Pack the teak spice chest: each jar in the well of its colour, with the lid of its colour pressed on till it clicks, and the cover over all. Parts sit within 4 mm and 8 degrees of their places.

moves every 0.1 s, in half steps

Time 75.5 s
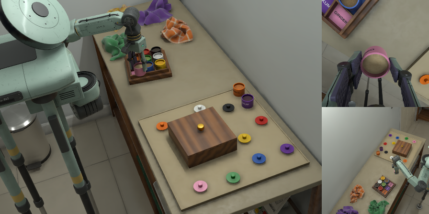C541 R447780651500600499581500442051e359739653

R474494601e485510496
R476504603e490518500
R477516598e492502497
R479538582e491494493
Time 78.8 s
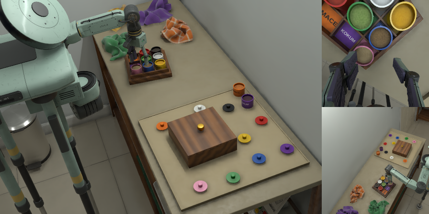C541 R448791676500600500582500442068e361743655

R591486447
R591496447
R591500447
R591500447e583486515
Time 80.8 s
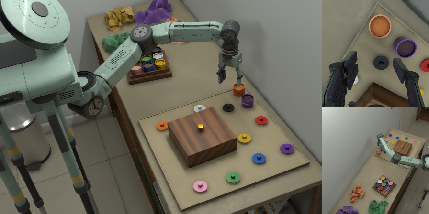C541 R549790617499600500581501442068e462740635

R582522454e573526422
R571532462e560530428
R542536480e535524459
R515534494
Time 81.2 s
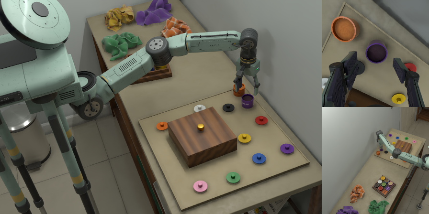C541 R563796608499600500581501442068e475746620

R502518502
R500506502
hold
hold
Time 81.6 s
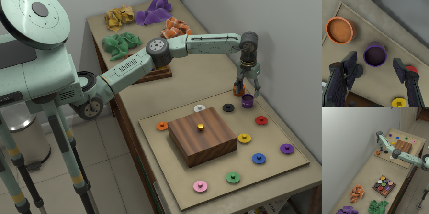C541 R564799608500600500581500442068e475747621

R499514504
R499528504
R500538502
R502538500
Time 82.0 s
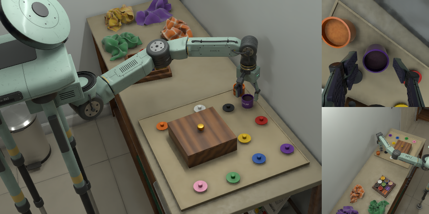C541 R564805609500600500582500442068e475749622

R500528500
R500516500
R500506500
hold
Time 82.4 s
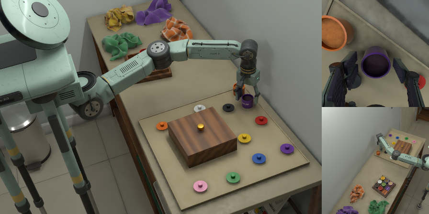C541 R564808609500600500582500442068e475751623

hold
R500500500500500500460
R500500500500500500460
R500500500500500500460
R500500500500500500460
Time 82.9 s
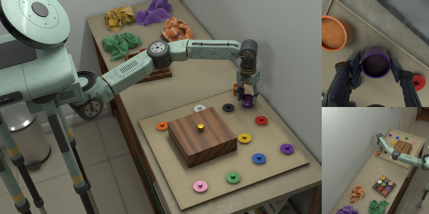C541 R564808609500600500582500442052e475751623

R500500500500500500460
R500500500500500500490
R500500500500500500490
R500500500500500500490
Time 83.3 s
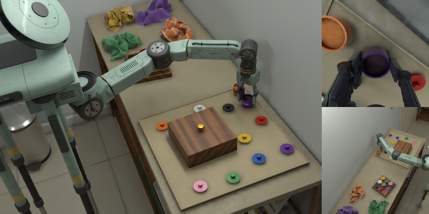C541 R564808609500600500582500442051e475751623

R500490500
R500474500
R491452507
R475430518e475458518
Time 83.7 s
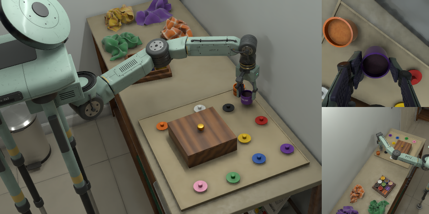C541 R562801610500600500581500442051e474749623

R452430533e457452542
R432450546e437462565
R419472554e425472575
R412482561e420478574
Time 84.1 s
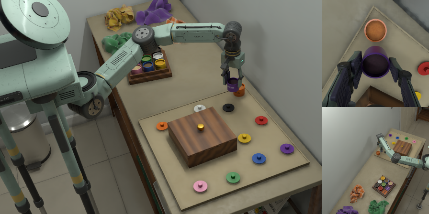C541 R547791620501600501581500442051e461740636

R412490559e417488568
R414494559e416488560
R412494561e413488553
R410494561e412490547
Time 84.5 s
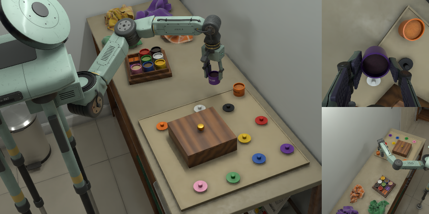C541 R528789633501600500581500442051e442737650

R412494561e411494541
R413494561e414492533
R414494559
R410494561
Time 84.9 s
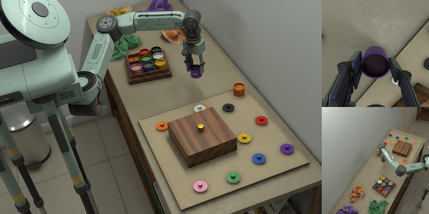C541 R509788647501600500581500442051e422735658

R412494561
R413496561e413500513
R412496561e412496506
R412494559
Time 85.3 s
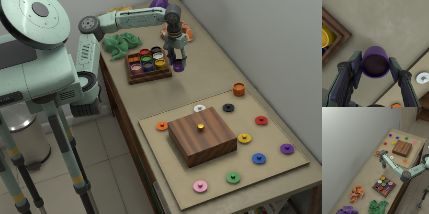C541 R489787660500600500581500442051e402736661

R412494559
R414494559
R414494559e424506492
R414494559e427502487
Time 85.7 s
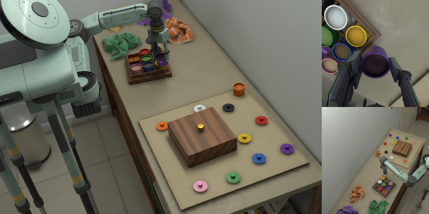C541 R470786673500600500581500442051e384738661

R412494561e429504485
R414494559e434506484
R412496561e438508482
R414500559e444512483
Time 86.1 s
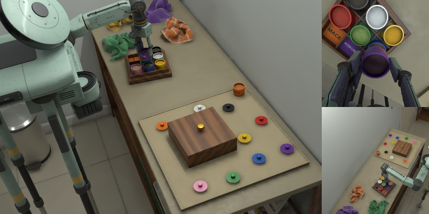C541 R451785686500600500581500442051e369739657

R416508556e448516484
R428520549e454518485
R445530538
R475532516
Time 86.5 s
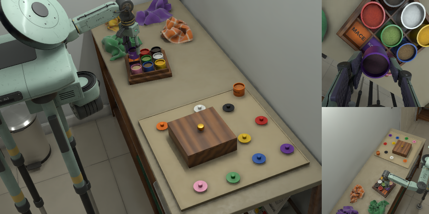C541 R437789696500600500582500442051e359743654

R495524505
R502510500
hold
hold
hold
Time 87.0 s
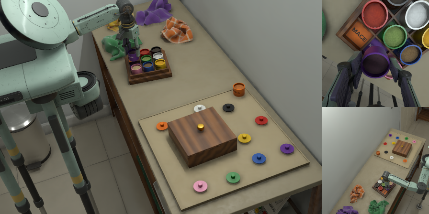C541 R437792696500600500582500442051e358745654

R500516500
R498536500
R498550500e492520501
R500554500e492520501
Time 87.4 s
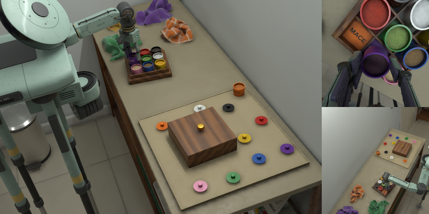C541 R437799696500600500582500442051e357748655

R500540500
R500522500
R500508500
hold
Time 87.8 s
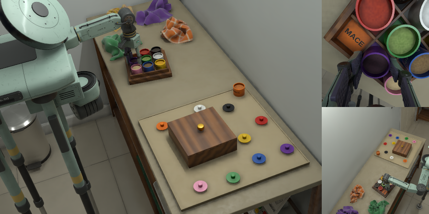C541 R437805696500600500582500442051e357751655

R500500500
hold
R500500500500500500512
hold
hold
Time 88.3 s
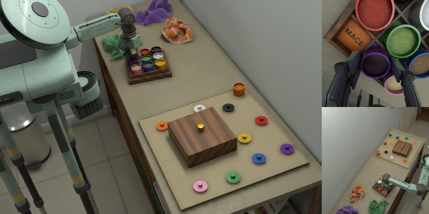C541 R437805696500600500582500442062e357751655

hold
hold
hold
R500482500500500500506
R503460496
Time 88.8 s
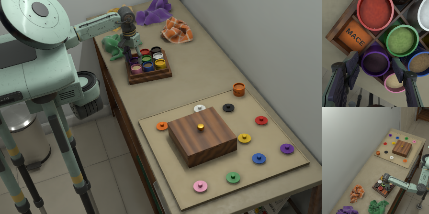C541 R437802696500600500582500442066e357750655

R522440487
R546430475e535460508
R571448462e552464514
R588470453e562472518
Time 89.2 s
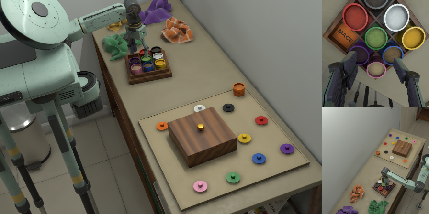C541 R448790689500600500582500442069e364743656

R597490446e570482521
R595496446e572488519
R597500446e576492518
R595502448e579492514
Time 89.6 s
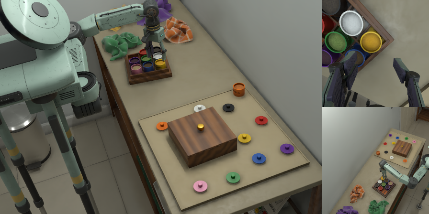C541 R470789678499600500582501442069e380740661

R595502448e581492511
R597502446
R597502446
R597502446
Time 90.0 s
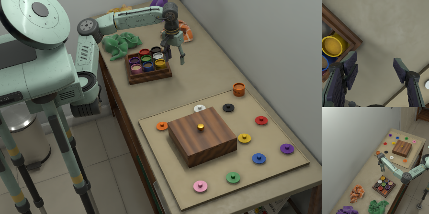C541 R491789666499600500582501442069e399739662

R595502448e590496492
R595502448e591494486
R595500448e592500482
R597502446e595504476
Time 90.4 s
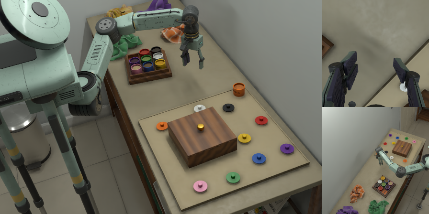C541 R512790655499600500582501442069e420739659

R597502446e596504468
R597502446e595504462
R595502448e592506456
R597502448e593508448
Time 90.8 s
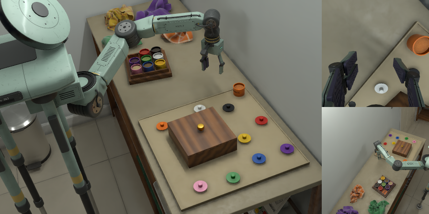C541 R533790643499600500582501442069e442740651

R599506449e594512440
R597510448
R586520453
R573530461
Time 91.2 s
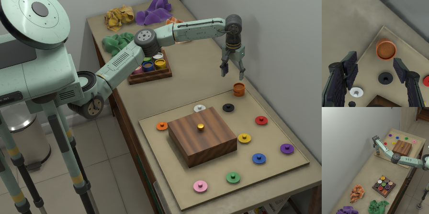C541 R553793632499600499582501442069e463744636

R546536477
R519534493
R502520502
hold
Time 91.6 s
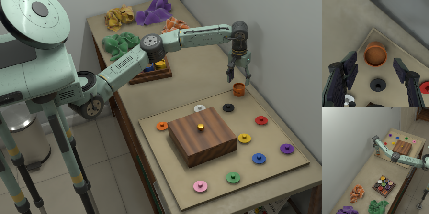C541 R557799630499600500582501442069e468748631

hold
hold
R502514502
R502528502
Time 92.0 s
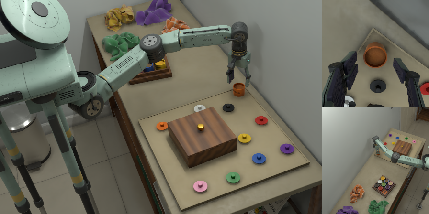C541 R557801630500600500582500442069e468748632

R500538502e499512506
R500538500e497510506
R500528500
R500516500
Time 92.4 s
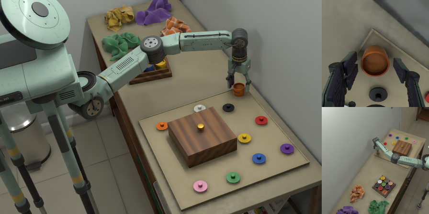C541 R557808630500600500581500442069e467751633

R500508502
hold
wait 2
R500500500500500500460
R500500500500500500460
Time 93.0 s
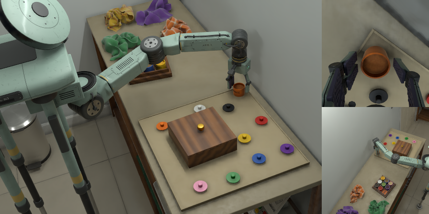C541 R557808630500600500582500442069e467752633

R500500500500500500460
R500500500500500500460
R500500500500500500460
R500500500500500500460
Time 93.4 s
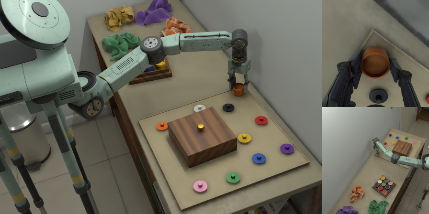C541 R557808630500600500582500442051e467752633

R500500500500500500490
R500500500500500500490
R498492502500500500490
R493476505
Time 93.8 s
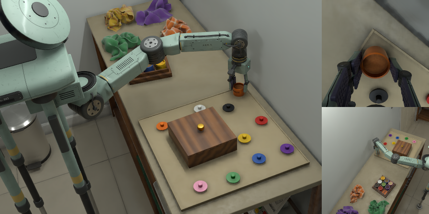C541 R557808630500600500582500442051e467751633

R475464516
R446460534
R426464549
R414474557e417474564
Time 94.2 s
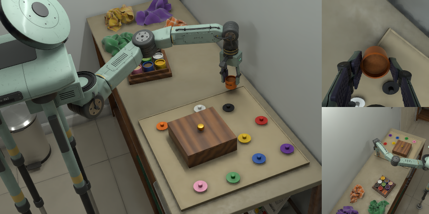C541 R547800637500600501582500442051e457747643

R412482557e414476557
R410486557e417480550
R410486557
R414486555
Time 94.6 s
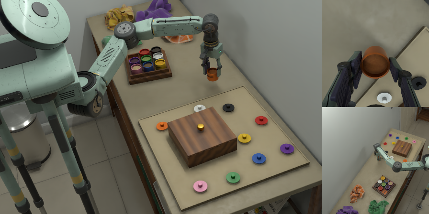C541 R528796649501600501582500442051e437742654

R414488557
R412488557e417488526
R412488559
R412486559
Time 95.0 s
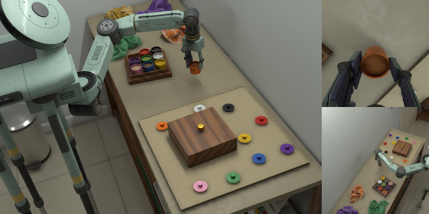C541 R509794662500600501582500442051e418741661

R414488555
R410488559e418494507
R412488557e423490502
R412486557e423496500
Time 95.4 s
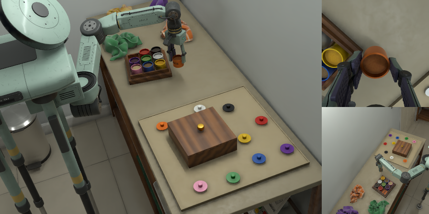C541 R489791675500600500582500442051e400740663

R414488557e428500497
R414488557e432500493
R414488555e434500492
R412488557e437500490
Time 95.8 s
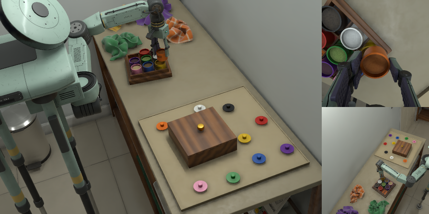C541 R470788687500600500581500442051e384740661

R412488559e441500487
R414488555e448500486
R414488555e452502486
R414492557e455504487
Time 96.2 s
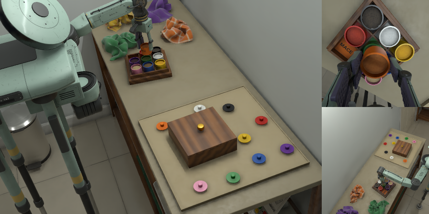C541 R451786700500600500581500442051e372740659

R414502555e457508487
R423516551e463514490
R445526538e473516494
R475530516
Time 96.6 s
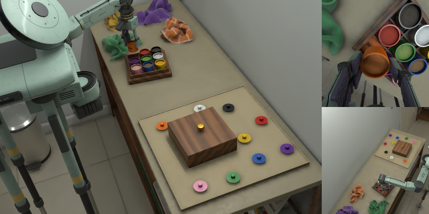C541 R436788710500600500582500442051e364743657

R493524503
hold
hold
hold
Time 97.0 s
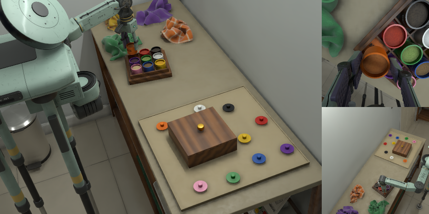C541 R434792711500600500582500442051e363745657

hold
hold
R502500498
hold
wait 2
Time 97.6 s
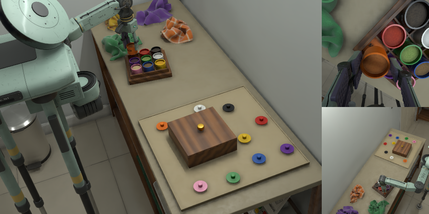C541 R434792711500600500582500442051e363745657

R498516502
R498536502
R500550500
R500554500e495522503
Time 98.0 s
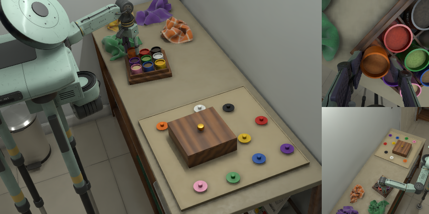C541 R434800711500600500582500442051e362749657

R500540500
R498522500
hold
R500502500
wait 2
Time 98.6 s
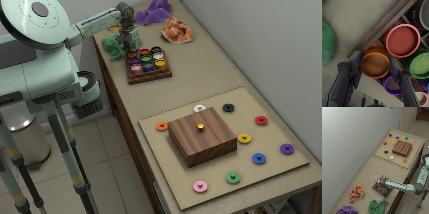C541 R434805711500600500582500442051e362751657

R500500500500500500512
hold
hold
hold
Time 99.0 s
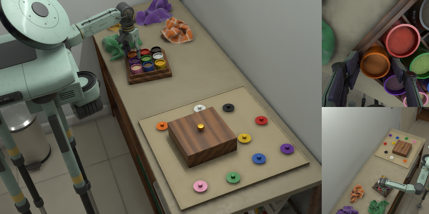C541 R434805711500600500582500442063e362751657

hold
hold
hold
hold
R500482500500500500471
